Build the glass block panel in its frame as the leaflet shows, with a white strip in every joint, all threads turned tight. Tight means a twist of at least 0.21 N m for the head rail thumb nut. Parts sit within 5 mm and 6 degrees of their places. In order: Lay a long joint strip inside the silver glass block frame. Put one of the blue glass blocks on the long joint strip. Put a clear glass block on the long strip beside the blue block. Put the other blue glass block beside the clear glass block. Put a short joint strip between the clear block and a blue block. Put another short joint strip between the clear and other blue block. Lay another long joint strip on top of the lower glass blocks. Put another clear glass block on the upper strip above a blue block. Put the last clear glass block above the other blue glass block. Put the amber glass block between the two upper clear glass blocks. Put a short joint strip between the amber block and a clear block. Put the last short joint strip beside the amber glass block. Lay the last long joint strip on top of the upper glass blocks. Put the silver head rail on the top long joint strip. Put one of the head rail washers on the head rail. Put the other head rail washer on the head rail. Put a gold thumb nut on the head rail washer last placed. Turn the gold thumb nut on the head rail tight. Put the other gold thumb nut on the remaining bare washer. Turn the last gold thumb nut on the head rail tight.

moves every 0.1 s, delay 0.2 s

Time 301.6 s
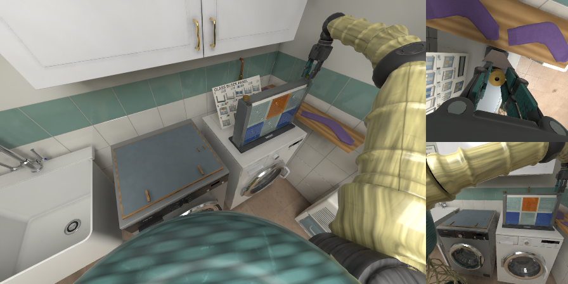C547 R646585465500600501531501405029e626532346 E492548

R499502499500552501500
R499502499500552500500
R499502499499553500500e498499500
R498502499499554500500
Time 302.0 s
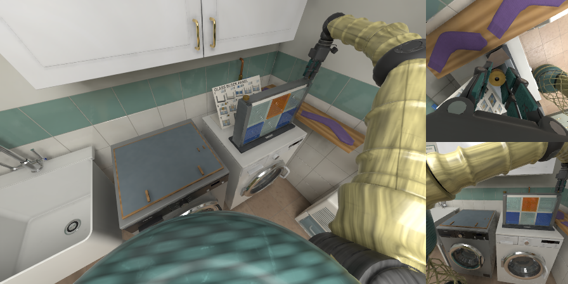C547 R646585465499600501456500410029e625531346 E492548

R499502499500553500500
R499502499500551500500
R499502499499533500500
R499502499499513500500
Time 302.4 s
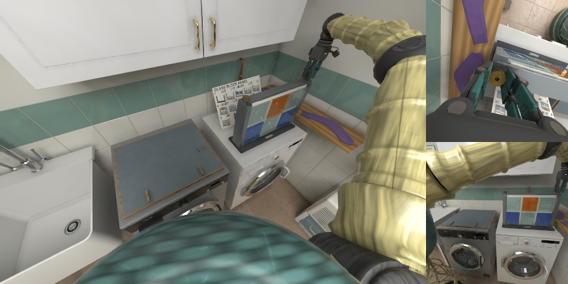C547 R646586465500600501405500468029e624529346 E492548

hold
hold
R499499500500500500500
hold
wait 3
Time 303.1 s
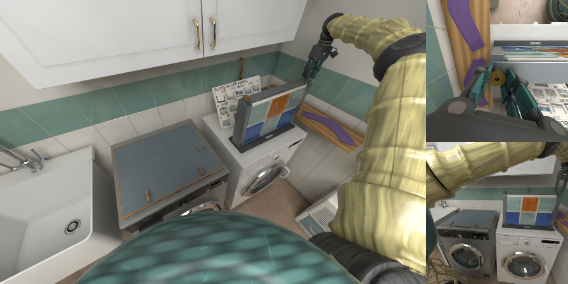C547 R646585465500600501402500479029e624528346 E492548

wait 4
R499501499500498500512
R499502499500493500500
R499502499500476500500
R499500500500459500500
R499499500500451500500
R498499500500449500500e503506500
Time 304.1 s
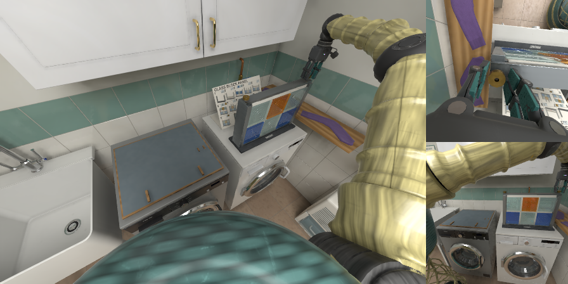C547 R646586465500600501411500455041e624529346 E492548

R498499499500449500500
R499499499500450500500
R500499499500449500500e503505500
R499499499500449500500
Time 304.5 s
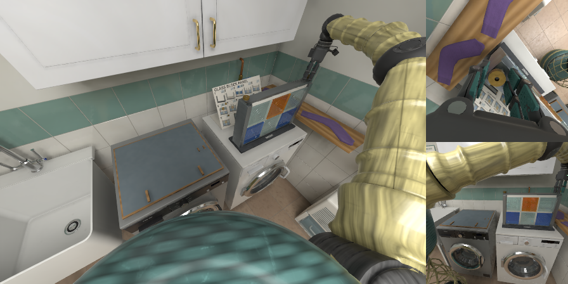C547 R646586465499600500467500406041e625531346 E492548

R499500499500450500500
R499499500500449500500e502505500
R499499500500449500500
R499499499500449500500
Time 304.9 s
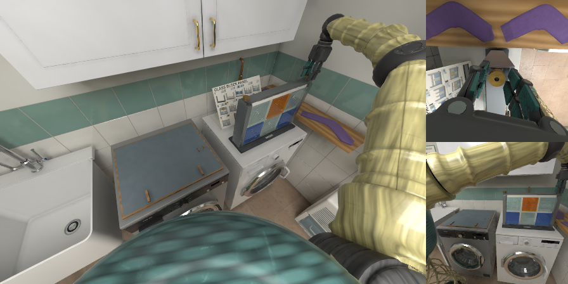C547 R646587465499600500541500409041e627533346 E492548

R499499499501449500500
R499499500501449500500e503505499
R499499499500450499500
R499500499500449499500
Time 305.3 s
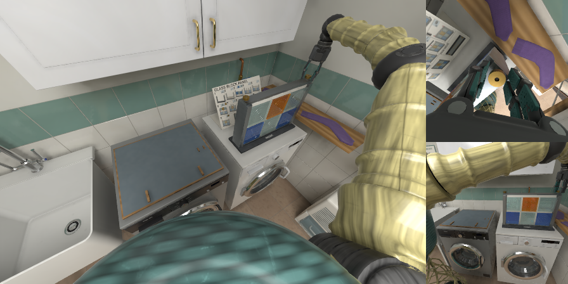C547 R646587465499600500590501455041e627534346 E492548

R499499500500449500500
R499499499500450500500e502506501
R499499499500450500500
R500499500500449500500
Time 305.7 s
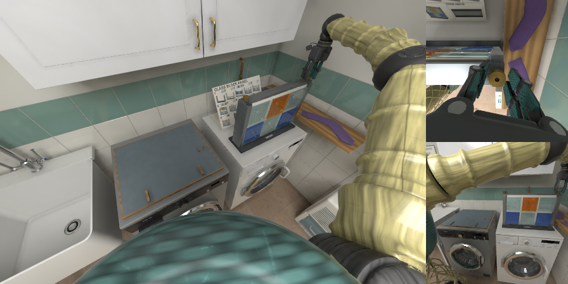C547 R646586465500600500592500539041e628536346 E492548

R499499500500450500500
R498499499500450500500e503504499
R499499499500449500500
R500499499501449500500
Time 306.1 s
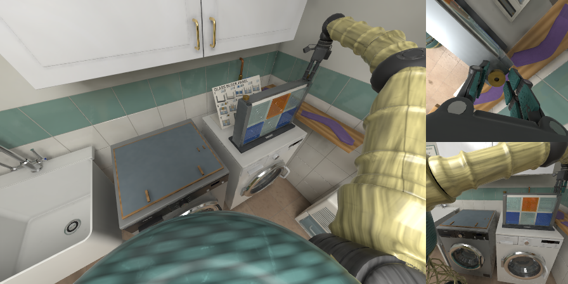C547 R646586465499600500539500592041e629537346 E492548

R499499500501450500500
R498498500500463500500
R498499500500480500479
R498499500500491500500
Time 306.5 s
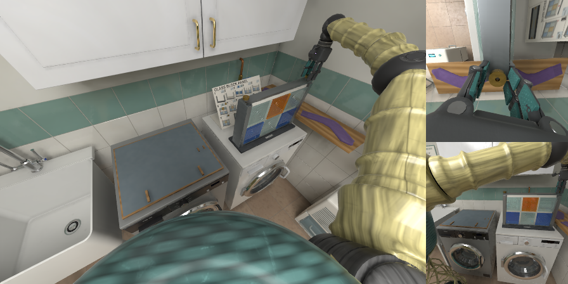C547 R646586465499600500467499594041e629537346 E492548

R500499499500498500500
R499499499500517500500e498495500
R499499499500540500500e491482500
R499499499500551500500e485474501
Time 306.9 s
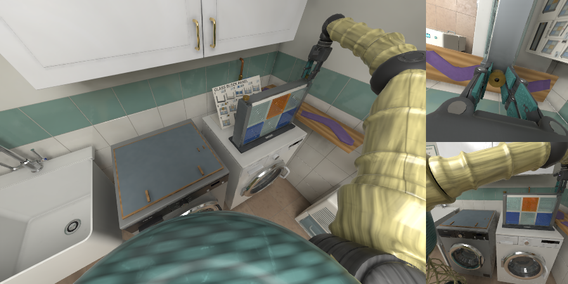C547 R646586465499600500459500591028e628537346 E492548

R499499499500553499500e486478502
R499499499499553499500
R499499499499552500500
R499499499500553500500
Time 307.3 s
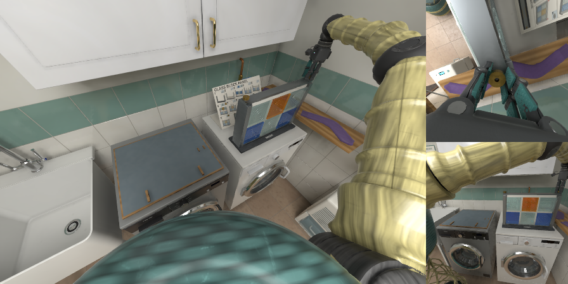C547 R646586465499600501532500595028e623528347 E492548

R499499499499552500500
R499499499499552500500
R499499499500552500500
R499499499500552500500
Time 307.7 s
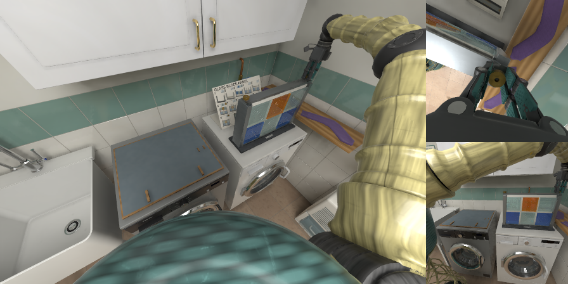C547 R646586465499600501590500544028e621526347 E492548

R499499499499553500500
R499499499499552500500e496499501
R499499499500551500500
R499499498500552500500
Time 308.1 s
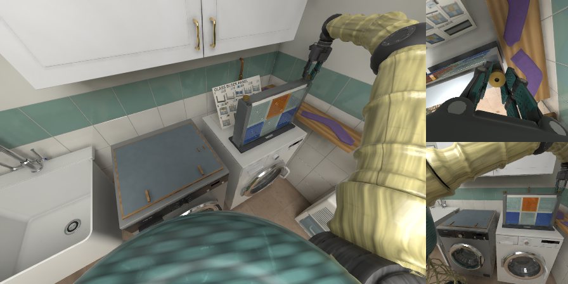C547 R646587465500600500594500467028e619524348 E492548

R499499499500552500500
R499499499500552500500
R498499499500552500500
R499499499500552500500e495498501
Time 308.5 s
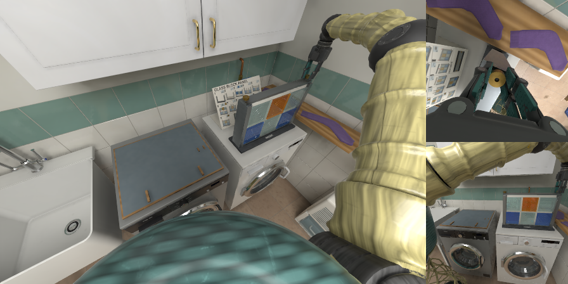C547 R646587465500600501543501410028e616522348 E492548

R499499499500552500500
R499499499500552500500
R499499499500552500500
R499499499500552500500
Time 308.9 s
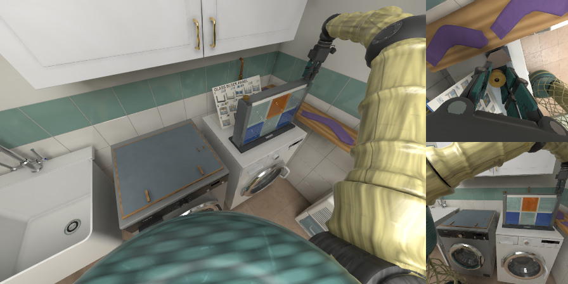C547 R646586465500600500467500406028e613521349 E492548

R499499499500552500500
R499499499500551500500e495498502
R499499499500536500500
R499499499500515500500
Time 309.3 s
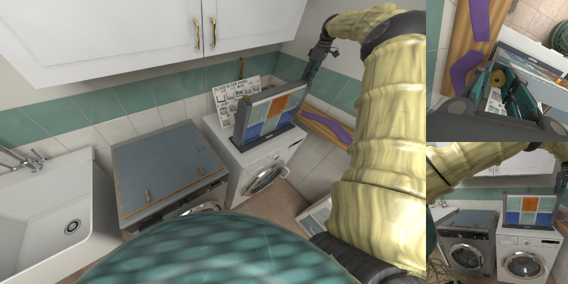C547 R646587465500600500410500457028e610519350 E492548

hold
hold
hold
hold
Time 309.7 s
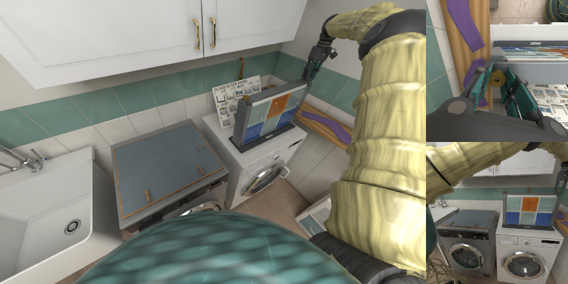C547 R646587465500600500402500479028e609519351 E492548

hold
R500499499
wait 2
R500499499500498500513
R499499499500493500500
R499499499500475501500
R499499499500457500500
R499499499500449500500
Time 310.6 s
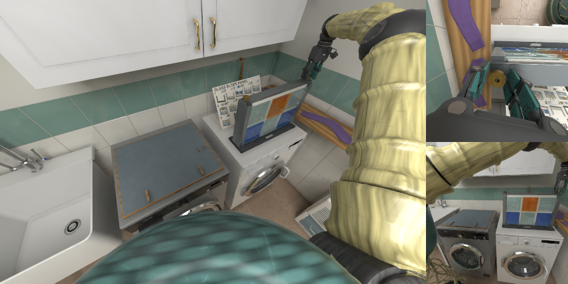C547 R646587465500600500405500469041e610519350 E492548

R499498500500447500500
R499499500500446500500e510505497
R499500499500447500500
R500500499500447500500
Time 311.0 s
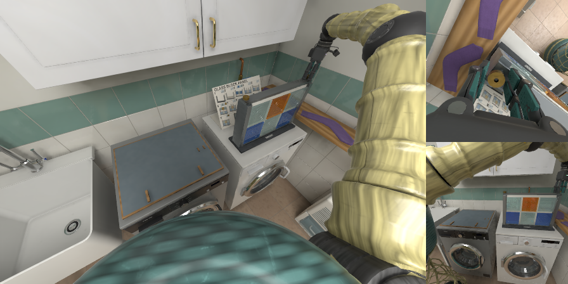C547 R646586465500600500453500412041e613521349 E492548

R499499500500447500500
R498498500500446500500
R498499499500446500500
R499499499500447500500e509506497
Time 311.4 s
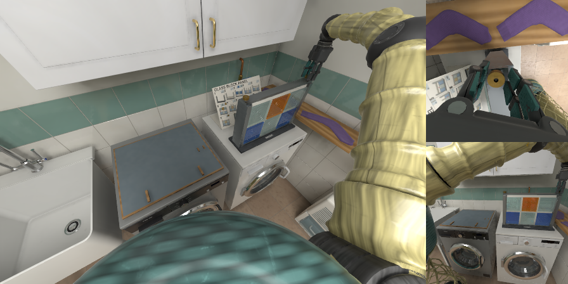C547 R646587465500600500531500405041e616522348 E492548

R500499499500447500500
R500500500500447501500
R498500500500447500500
R498499499500447500500
